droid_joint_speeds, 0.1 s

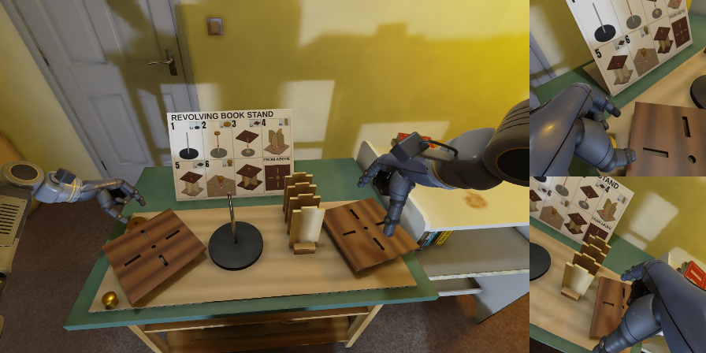R joints 73 89 -53 121 86 -91 50, 406 -229 285, 0 17 -99, 100 1 0, 72, tips 15 -12 123, 15 105 124, 6 44 74, -10 40 67, -22 39 60. L joints 51 64 -48 52 86 -83 -23, 588 332 110, -18 -47 -86, -94 35 0, 35, tips 15 -12 125, 15 -79 128, 6 -43 73, -10 -40 65, -22 -39 59. Torso joints 535. Base. Camera 118 -6 606, 76 -5 -64, -7 -100 0

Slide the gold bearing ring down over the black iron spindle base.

[0.00, 0.00, 0.00, 0.00, 0.00, 0.00, 0.00, 0.25, 0.000, 0.000, 0.000, 0.000, 0.000, 0.000, 0.000, 0.000, 0.000, 0.000, 0.000, 0.000, 0.000, 0.000, 0.000, -0.10, 0.08, 0.06, -0.38, 0.00, 0.06, -0.18, 0.53, 0.000, 0.000, 0.000, 0.009, 0.023, 0.000, 0.000, 0.000, 0.000, 0.000, 0.000, 0.000, 0.000, 0.000, 0.000, 0.000, 0.000, 0.000, 0.00]
